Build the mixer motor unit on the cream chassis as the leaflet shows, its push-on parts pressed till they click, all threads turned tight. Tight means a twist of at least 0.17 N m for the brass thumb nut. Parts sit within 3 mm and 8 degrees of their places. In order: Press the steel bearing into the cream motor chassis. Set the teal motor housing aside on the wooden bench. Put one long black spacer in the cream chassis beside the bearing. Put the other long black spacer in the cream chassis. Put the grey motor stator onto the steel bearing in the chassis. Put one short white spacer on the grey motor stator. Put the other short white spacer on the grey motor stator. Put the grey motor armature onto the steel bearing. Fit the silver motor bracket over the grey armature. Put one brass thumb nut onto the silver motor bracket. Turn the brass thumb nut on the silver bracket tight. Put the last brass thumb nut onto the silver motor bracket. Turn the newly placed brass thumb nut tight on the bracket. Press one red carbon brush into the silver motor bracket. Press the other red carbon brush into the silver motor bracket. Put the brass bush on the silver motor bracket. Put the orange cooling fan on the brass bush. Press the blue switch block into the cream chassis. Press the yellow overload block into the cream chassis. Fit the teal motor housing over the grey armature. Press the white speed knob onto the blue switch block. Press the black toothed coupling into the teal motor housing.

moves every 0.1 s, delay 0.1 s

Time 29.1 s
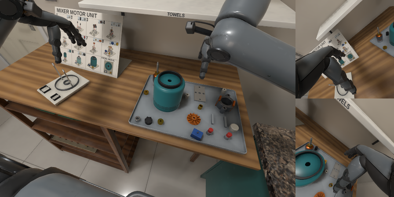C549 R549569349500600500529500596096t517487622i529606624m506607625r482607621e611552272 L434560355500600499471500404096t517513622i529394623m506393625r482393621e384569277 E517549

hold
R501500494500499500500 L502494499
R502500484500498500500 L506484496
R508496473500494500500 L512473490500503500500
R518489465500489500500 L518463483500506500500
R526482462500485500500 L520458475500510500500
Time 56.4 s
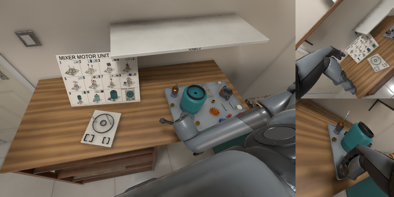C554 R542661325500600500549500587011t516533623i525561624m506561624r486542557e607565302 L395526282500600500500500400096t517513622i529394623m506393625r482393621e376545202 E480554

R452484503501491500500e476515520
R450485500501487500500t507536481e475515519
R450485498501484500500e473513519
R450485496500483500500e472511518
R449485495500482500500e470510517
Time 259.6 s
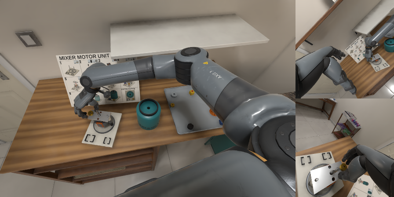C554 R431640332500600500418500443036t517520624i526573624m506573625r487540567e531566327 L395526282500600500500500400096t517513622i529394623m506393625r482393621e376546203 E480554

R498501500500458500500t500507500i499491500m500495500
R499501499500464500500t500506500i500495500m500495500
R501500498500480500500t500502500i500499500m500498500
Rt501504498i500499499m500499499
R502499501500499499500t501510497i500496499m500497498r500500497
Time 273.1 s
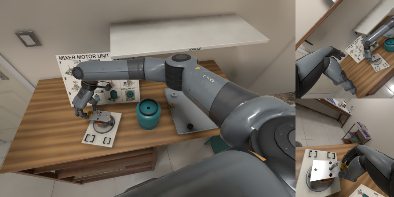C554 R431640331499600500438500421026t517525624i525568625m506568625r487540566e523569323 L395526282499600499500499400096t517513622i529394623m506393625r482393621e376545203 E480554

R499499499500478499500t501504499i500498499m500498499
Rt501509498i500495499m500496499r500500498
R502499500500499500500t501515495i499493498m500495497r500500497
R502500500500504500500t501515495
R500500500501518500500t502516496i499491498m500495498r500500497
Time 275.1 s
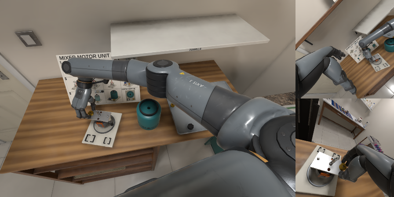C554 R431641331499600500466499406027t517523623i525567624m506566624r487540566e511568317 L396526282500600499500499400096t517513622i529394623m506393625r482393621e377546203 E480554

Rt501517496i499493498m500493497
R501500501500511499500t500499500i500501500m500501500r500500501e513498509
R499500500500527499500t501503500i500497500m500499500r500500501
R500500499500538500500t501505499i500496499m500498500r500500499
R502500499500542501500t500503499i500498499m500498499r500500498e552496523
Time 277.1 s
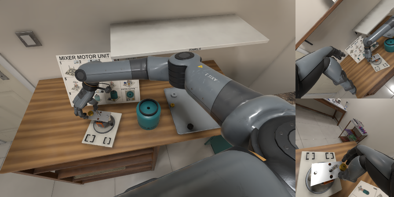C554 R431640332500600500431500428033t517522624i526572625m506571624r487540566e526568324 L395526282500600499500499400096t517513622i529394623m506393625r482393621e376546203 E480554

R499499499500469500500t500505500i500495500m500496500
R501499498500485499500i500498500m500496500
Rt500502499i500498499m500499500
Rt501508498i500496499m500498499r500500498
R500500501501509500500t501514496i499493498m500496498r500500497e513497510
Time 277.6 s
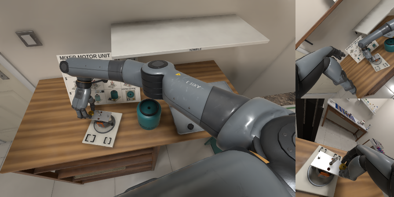C554 R431641331500600499469499405021t517527624i525565625m506565624r487540566e509568316 L396527282500600500500500400096t517513622i529394623m506393625r482393621e377546203 E480554

R499500501501526500500t502516496i499492498m500495498
R500500500500539500500t501509497i500494498m500498499r500500498e551495528
R501500499499544501500t501502499i500498499m500501500r500500501
R501500499500544501500t500498500i500501500m500503501
R500499498500530501500t501497500i500501500m500503501r500500502e525486511
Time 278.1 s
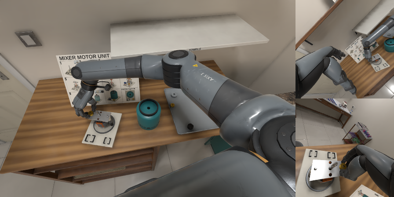C554 R430641332500600500427500431017t516530623i525565624m506562623r487540563e526565325 L395527282500600500500500400096t517513622i529394623m506393625r482393621e376546203 E480554

R499498498499512501500t501497501i500501500m500504501
Rt501497500i500502500m500504500
R499500500500499500500t500495500i501506500m500506500
R500500501501484499500t500494500i501506500m500505500r500500501
R501500501500465500500t500502500i500498500m500500501
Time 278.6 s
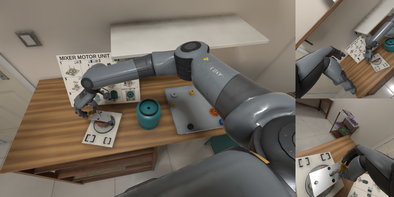C554 R431640331500600500412500453027t517525623i525568625m506568624r487540565e533562328 L396527282500600500500500400096t517513622i529394623m506393625r482393621e377546203 E480554

R500500501500457500500t500505500m500497501r500500501
R499501500500457500500r500500501
R498500499500462500500t500504500i500495500m500495500
R500500498500477499500t500499500i500499500m500499500
R501500499500492499500t500504499i500497499m500498499r500500499
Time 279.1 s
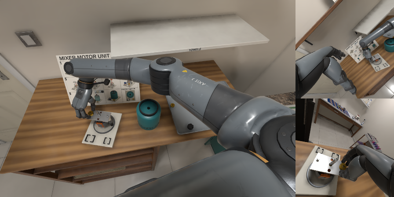C554 R430641331499600500462499407022t517528623i525566625m506567625r487540567e512567318 L396527282500600499500499400096t517513622i529394623m506393625r482393621e377546203 E480554

Rt501511497i500495498m500496498r500500497
R502500501500504500500t502516496i499493498m500493497
R501500501501518500500t502512497i500495499m500496499r500500497
R500500500501532499500t502512497i499492498m500497499r500500497
R501500499500540500500t501507498i500495499m500499500r500500499
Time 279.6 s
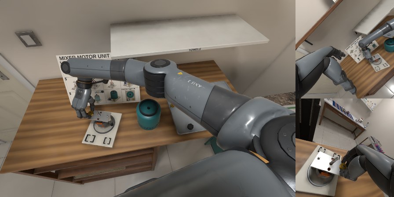C554 R431641331500600500459500409016t516531623i525565624m506562623r487540564e513568318 L396527282500600499500499400096t517513622i529394623m506393625r482393621e377546203 E480554

R501500499500545501500t500501500i500499500m500501500r500500501
R501500498499540501500t500499500i500501500m500502500r500500502
R500499498499522501500t501498500i500501500m500502500
Rt501498500i500502500m500502500
Rt501498500i500503500m500503500
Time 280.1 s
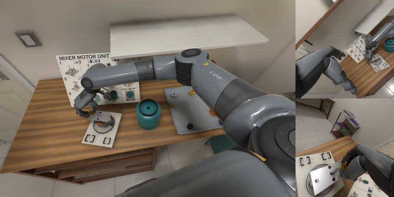C554 R430641331500600500412500453020t515528623i525566625m506564623r487540564e534566327 L395527282500600500500500400096t517513622i529394623m506393625r482393621e376546203 E480554

R499499500500493500500t500494500i501505500m500506501r500500501
R500499501500475500500t501493500i500505500m500507501r500500502
R500500501500460500500t501499500i500495500m500498501r500500503
R499501500500456500500t501500501i500495500m500497501r500500502
R499501500500458500500t500501501
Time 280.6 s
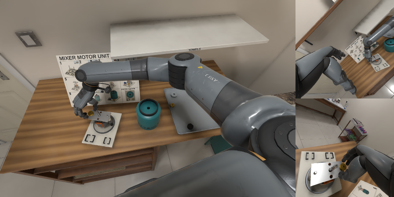C554 R430640332500600500431500428032t517522623i526571625m506570624r487540566e525569324 L395526282499600500500500400096t517513622i529394623m506393625r482393621e376546203 E480554

R500500499500469499500t500501500m500501500
R501499499500485499500t500505499i500498499m500499499r500500499
Rt501512497i500494498m500495498r500500497
Rt501517496i499492498m500492497
R501500501500509500500t500498501i500502501m500498501r500500501e513499510
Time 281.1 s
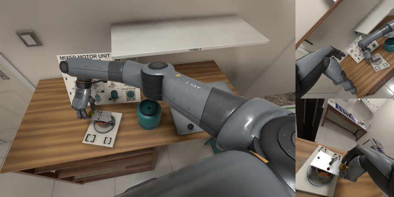C554 R431641331500600500469500405021t517527623i525565624m506565624r487540566e509568315 L396527283500600500500500400096t517513622i529394623m506393625r482393621e377546203 E480554

R500501500500524500500t501501500i500499500m500502501r500500501
R501501499500536500500t501506499i500496499m500501500r500500499
R502500499500542500500t500504499i500497499m500499499r500500498
R501500499500545500500t500501500i500500499r500500499e546489518
R500499499500534501500t500499500i500501500m500500499
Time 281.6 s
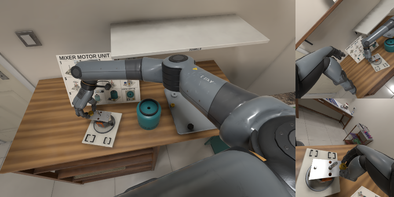C554 R431641332501600500429501429018t516529623i525565624m506563623r487540564e526568324 L395526282500600500500500400096t517513622i529394623m506393625r482393621e377546203 E480554

R500499499t500498500i500502500m500501500
R499500499t500497500i500503501m500502500
Rt500496500i500504500m500504500
Rt501495500i500505500m500507501r500500501
Rt501495500m500507501r500500502
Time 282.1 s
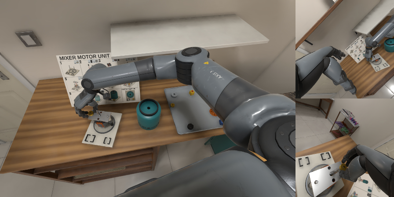C554 R431641331500600500412500453025t516526623i525569625m506565623r487540564e534565328 L396527282500600500500500400096t517513622i529394623m506393625r482393621e377546203 E480554

hold
Rt500498501
R500499500r500500501
R500499501500488500500i500501500
R500499501500469500500t500502500
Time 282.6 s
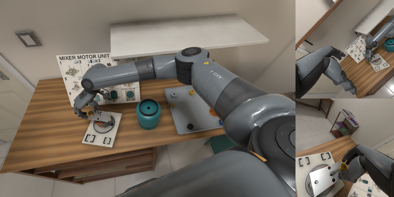C554 R431641331500600500412500453035t516521624i526572624m506572624r487540566e534566328 L395527282500600500500500400096t517513622i529394623m506393625r482393621e377546203 E480554

R500500500500459500500t500506500i500495501m500496501
R499501500500459500500i499491501
R499501500500461499500t500506500i500495500m500496500
R499500499500472499500t500505500i500495500m500494500
Rt500501499i500496499m500499499
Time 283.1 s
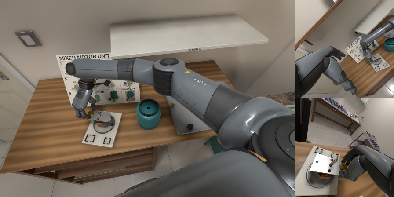C554 R430641331499600500459500409025t516526624i525567625m506568625r487540567e514569318 L396527282500600499500499400096t517513622i529394623m506393625r482393621e377546202 E480554

Rt501505498i500494499m500497499r500500499
Rt501511497i499493498m500496498r500500497
R501500501500512500500t502514496i499492497m500495498e519496513
R501500501500528500500t501510498i499493498m500497499r500500497
R501500500500539500500t501505499i500495499m500500501e552496528
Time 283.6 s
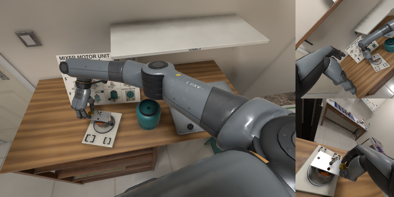C554 R430641331500600500462500407018t516529623i525564625m506563623r487540564e511568317 L395527282500600499500499400096t517513622i529394623m506393625r482393621e377546203 E480554

R501500499500543500500t500501500i500498500m500501501r500500501
R501500499500543501500t500499500i500499500m500502500e540484518
R500499499499529501500t500498500i500501500m500502500
R499498499t501497500i500502500m500503500
Rt501497500i500503500m500503500
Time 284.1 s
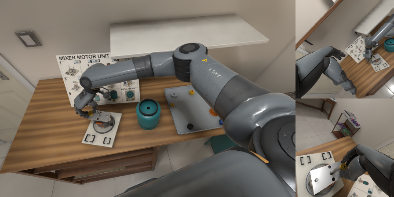C554 R430641331500600500412500452020t515528623i525565625m506564623r487540564e532562328 L395526282500600500500500400096t517513622i529394623m506393625r482393621e376546203 E480554

R499499500500498500500t501494500i501507500m500506500
R500500501500482500500m500506500r500500501
R501500501501464500500t500503500i500495499m500499501r500500502
R500500500500457500500i499493499m500497501
R498500500500458500500
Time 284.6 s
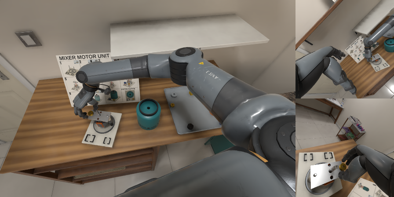C554 R430640332500600500426500432032t517522623i526571625m506570624r487540565e527566326 L395526282500600500500500400096t517513622i529394623m506393625r482393621e376546203 E480554

R498501499500463500500t500504500i500501500m500495500
R500501499500478500500i500501500
R502500499t500503500
Rt501504499i500497499m500499499r500500499
R502500501500504500500t502511497i499493498m500497498r500500497
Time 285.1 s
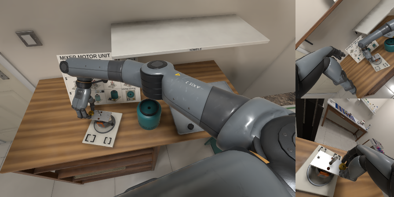C554 R431641331499600500469499405022t516527623i525567625m506563624r487540566e509567316 L396527283500600500500500400096t517513622i529394623m506393625r482393621e377546203 E480554

R500500501500518499500t502515495i499491498m500495497
R499500500500532499500r500500497
R500500499500540500500t501507498i500496499m500498499r500500499
R501500499500544501500t500501500i500499500m500501501r500500501
R500500499500539501500t500499500i500501500m500502501r500500502
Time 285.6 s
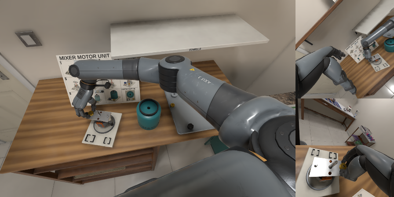C554 R431641332501600500434501425017t516530622i525565624m506562623r487540563e524569324 L395526282500600500500500400096t517513622i529394623m506393625r482393621e377546203 E480554

R499499498500522501500t500498501i500502500m500503501
R499498499t500497500i500503500m500503500
R499499500500501500500t500497500i500503500m500503500
R499500500500493500500t501495500i500504500m500506500r500500501
R500500500500474500500t501495500i500503500m500506500
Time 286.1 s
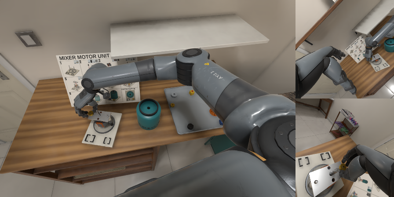C554 R431640331500600500411500454024t516526623i525568624m506566624r487540565e534566328 L396526282500600500500500400096t517513622i529394623m506393625r482393621e377546203 E480554

R501500501500460500500t501504501i500497501m500497501r500500502
R500500500499458500500t500505501m500496501
R498501500500460499500i500496500
R499501499500468499500t500502500i500498500
R500499498500483500500t501506498i500495499m500497499r500500499
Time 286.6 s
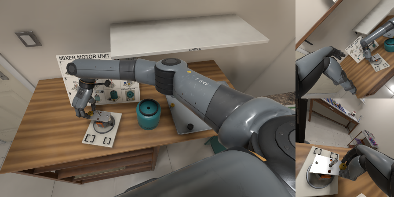C554 R430641332499600500455500411022t517528624i525568625m506566625r487540567e515569319 L396526282500600499500499400096t517513622i529394623m506393625r482393621e377546202 E480554

R501499499t501512496i499493498m500494498r500500497
Rt501515496i499493498
R502499500500508499500t502515496i499493498m500495498r500500497
R500499500500523499500t503515496i499492498r500500497e534500521
R500500499500535500500i499490497m500495498
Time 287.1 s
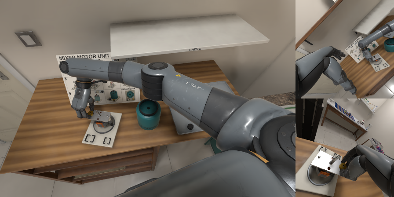C554 R430641331500600500465500406016t516530623i525565625m506562623r487540564e510569316 L395526282500600499500499400096t517513622i529394623m506393625r482393621e377546202 E480554

R502500498500542500500t501507499i500495499m500499500r500500499
R502500499500545500500t499500500i500501500m500502501r500500502e547492519
R501500498500535501500t500499500m500503501
R500500498500517501500t500498500i500502500m500503500
Rt501498500i500502500m500503500
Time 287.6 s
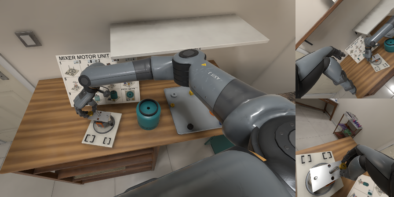C554 R430641331500600500413500450019t515529623i525567625m506562624r487540563e532566327 L395526282500600499500499400096t517513622i529394623m506393625r482393621e376546202 E480554

Rt501497500i500504500m500503500
Rt501493500i501505500m500508501r500500501
Rt502492500r500500502
Rt501495500r500500502
Rm500503500r500500502
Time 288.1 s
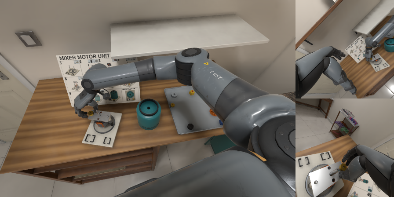C554 R431641331500600500411500454032t516522624i526572625m506570624r487540565e534566327 L396527282500600499500499400096t517513622i529394623m506393625r482393621e377546203 E480554

R499500500t500501500
Rm500501500
hold
hold
R501498500
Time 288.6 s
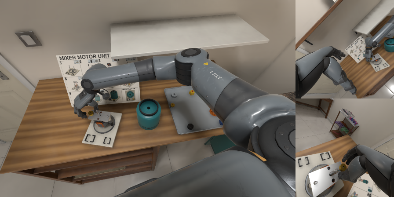C554 R430641331500600500411500454035t517521624i526573625m506573624r487540567e534566327 L396527282500600500500500400096t517513622i529394623m506393625r482393621e377546203 E480554

R502498499500497500500
R502498500500480500500
R501500500500463500500t500503500i500497500m500497500
R499500500499457500500t500505500i500495500m500495500
R498501500499458500500t500505500i500495500
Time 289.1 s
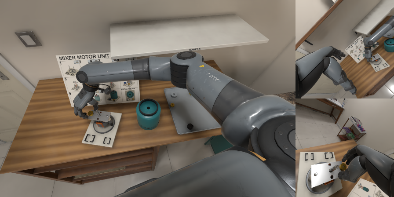C554 R431640332500600501427500431034t517521624i526572625m506573624r487540567e527568325 L395526282499600500500500400096t517513622i529394623m506393625r482393621e376546203 E480554

R499501499500464500500t500504500i499495500m500495500
R500500498500479499500t500504500i500495500m500495500
Rt500504500
Rt500501500i500499500m500499500
R502500501500505500500t501507498i500497499m500498499r500500498
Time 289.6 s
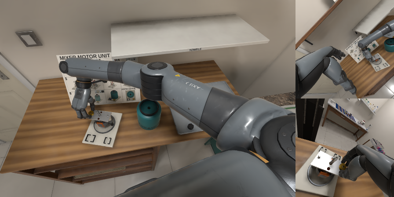C554 R431641331500600500469500405021t517527624i525565625m506565625r487540567e509568315 L396527282500600500500500400096t517513622i529394623m506393625r482393621e377546203 E480554

R501501501500520500500t502513496i499493498m500496498r500500497e532501520
R500501500501534500500t502515495i499492497m500494497
R501500499500541500500t501507498i500495498m500498499r500500499
R501500499500544501500t500499501i500499500m500502501r500500502e547492520
R500499499500538501500t500497501i500501500m500503501
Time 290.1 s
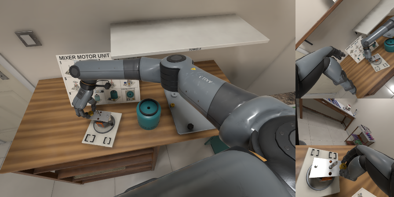C554 R431641332501600501432501426017t517530623i525565624m506562623r487540564e525568324 L395526282500600500500500400096t517513622i529394623m506393625r482393621e377546203 E480554

R500498499499520501500t500496501i500502501m500504501
Rt500496500i500503500m500503500
Rt500496500i500503500m500503500
R499500500500491500500t500495500i501506500m500506500
R500499500500473500500
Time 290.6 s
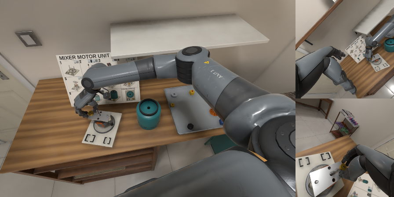C554 R431640331500600500412500453026t516525624i525568625m506567624r487540566e534565328 L396526282500600500500500400096t517513622i529394623m506393625r482393621e377546203 E480554

R500500500500460500500t500506500i499494500m500496501r500500501
R499500500500457500500i499494500m500496501
R498501500500459500500i499493500m500495500
R499500499500470500500t501501499i500498499m500499499
R501500499500486499500t501505499i500496499m500497499r500500499
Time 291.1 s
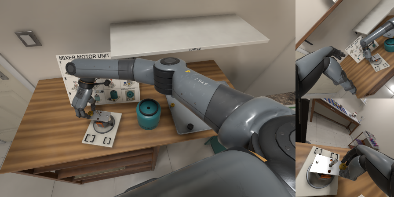C554 R430641332499600500457499410022t516529624i525567625m506567625r487540567e514569319 L396526282500600499500499400096t517513622i529394623m506393625r482393621e377546203 E480554

Rt501512496i500494498m500495498r500500497
R502499500t501517495i499493498m500493497
R501499500501510500500m500495498r500500497e515495513
R500500500501527500500t502515496i499491498m500496499r500500497
R501500499500538500500t502512497i499492498m500497499e551495528
